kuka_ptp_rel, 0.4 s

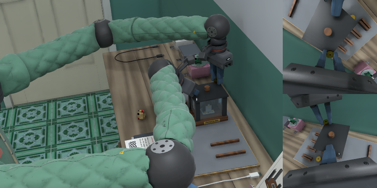R joints 100 16 -98 103 -124 59 67, 801 217 917, 60 39 -70, 54 -84 0, 0. L joints 88 42 -76 84 -94 101 -113, 899 278 918, 0 0 -100, -43 90 0, 22. Torso joints 494. Camera 517 -1003 1732, 6 84 -54, 99 -14 -9

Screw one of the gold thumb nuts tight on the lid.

R: GRIP(0.4)
L: PTP_REL {A1 0.25, A2 0.01, A3 -0.51, A4 -0.13, A5 0.34, A6 -0.20, A7 -44.20}
L: GRIP(17.5)
